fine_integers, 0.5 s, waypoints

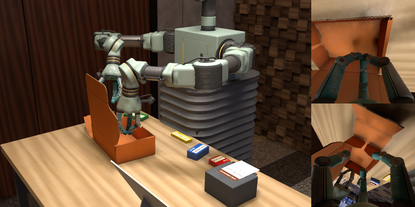R 443 -151 149, 33 36 -87, -92 32 -22, 59, tips 0 -44 147, 29 17 147, -29 17 147. L 508 82 99, 2 -12 -99, -34 93 -12, 3, tips 0 7 147, 9 -5 147, -9 -5 147. Base. Camera 1166 1147 657, -56 -76 -34, -80 60 -1
44318,-15064,14898,-15884,21092,1210,5875,0,-4417,14675,2947,1693,14694,-2940,1698,14694,50759,8158,9882,-5513,30859,-1933,259,0,724,14666,932,-530,14659,-876,-466,14692,0,0,0

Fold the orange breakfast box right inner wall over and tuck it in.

44552,-18539,13265,-10597,24125,3141,2750,0,-2440,14678,1620,928,14606,-1664,933,14606,50095,7144,7606,-8662,30710,-1830,0,0,60,14467,187,-90,14449,-14,-6,14432,-1,-2,2
